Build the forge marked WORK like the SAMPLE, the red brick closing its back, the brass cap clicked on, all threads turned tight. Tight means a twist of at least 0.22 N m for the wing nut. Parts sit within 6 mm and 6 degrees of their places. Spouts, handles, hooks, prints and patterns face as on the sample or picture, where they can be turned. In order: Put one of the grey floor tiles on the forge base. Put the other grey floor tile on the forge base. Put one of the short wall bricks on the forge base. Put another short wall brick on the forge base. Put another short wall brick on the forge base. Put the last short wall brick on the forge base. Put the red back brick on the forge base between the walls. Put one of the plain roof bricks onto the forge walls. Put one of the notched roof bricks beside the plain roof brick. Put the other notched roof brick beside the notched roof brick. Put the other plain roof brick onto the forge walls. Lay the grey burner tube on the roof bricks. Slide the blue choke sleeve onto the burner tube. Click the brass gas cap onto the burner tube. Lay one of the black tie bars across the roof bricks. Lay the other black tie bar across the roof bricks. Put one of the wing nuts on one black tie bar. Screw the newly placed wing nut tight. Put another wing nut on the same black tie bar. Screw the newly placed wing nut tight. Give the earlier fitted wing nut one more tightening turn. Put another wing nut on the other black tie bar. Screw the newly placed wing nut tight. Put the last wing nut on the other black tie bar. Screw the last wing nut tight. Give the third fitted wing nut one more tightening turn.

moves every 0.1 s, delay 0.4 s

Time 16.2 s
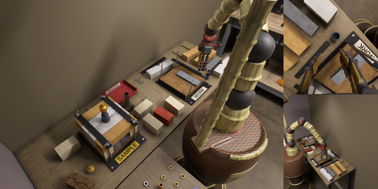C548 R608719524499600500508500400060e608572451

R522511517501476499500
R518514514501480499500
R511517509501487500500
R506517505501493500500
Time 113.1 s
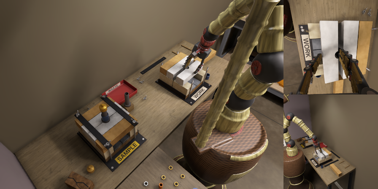C548 R583701495483597517430476567061e606558413

hold
hold
hold
R502486498
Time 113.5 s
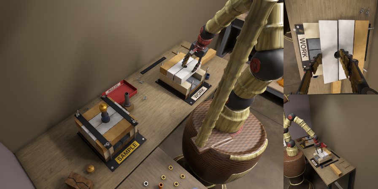C548 R580702498484597516430477568061e604559416

R504472499500500500512
R510464506
R516467516499501499500
R524482530498501499500
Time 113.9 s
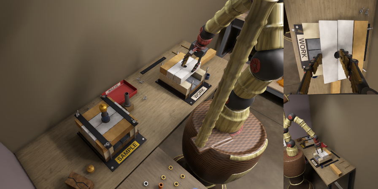C548 R579701499484597516430477568061e604559416

R531498542497501498500
R535510547497501497500
R535513546497501497500
R535515543498501497500
